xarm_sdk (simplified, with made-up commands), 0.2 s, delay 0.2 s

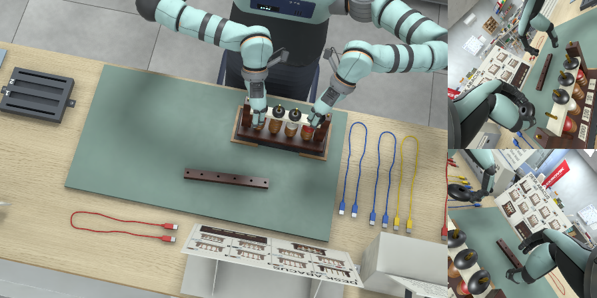R 543 -12 1056, -1 0 -100, 98 21 -1, 42, tips 13 12 105, 18 66 105, 4 67 105. L 522 145 1055, 0 0 -100, -88 47 0, 26, tips 13 -19 104, 19 -57 105, 4 -58 105. Base. Camera 1327 0 2583, -40 -5 -92, -18 98 3
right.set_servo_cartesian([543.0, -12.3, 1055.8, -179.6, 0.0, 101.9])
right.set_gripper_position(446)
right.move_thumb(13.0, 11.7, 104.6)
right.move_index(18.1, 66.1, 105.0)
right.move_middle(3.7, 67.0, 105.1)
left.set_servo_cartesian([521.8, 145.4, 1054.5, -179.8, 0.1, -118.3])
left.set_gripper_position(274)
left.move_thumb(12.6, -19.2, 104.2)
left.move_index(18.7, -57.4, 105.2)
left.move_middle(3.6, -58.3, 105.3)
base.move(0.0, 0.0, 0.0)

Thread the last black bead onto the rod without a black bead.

right.set_servo_cartesian([607.5, -36.3, 992.6, -180.2, 0.2, 97.7])
right.move_thumb(13.1, 11.5, 104.6)
right.move_index(17.3, 66.9, 105.0)
right.move_middle(3.6, 67.4, 105.1)
left.set_servo_cartesian([496.4, 134.1, 1055.3, -179.8, 0.1, -113.2])
left.set_gripper_position(122)
left.move_thumb(13.6, -35.8, 99.6)
left.move_index(17.0, -47.8, 102.7)
left.move_middle(3.9, -51.6, 103.3)
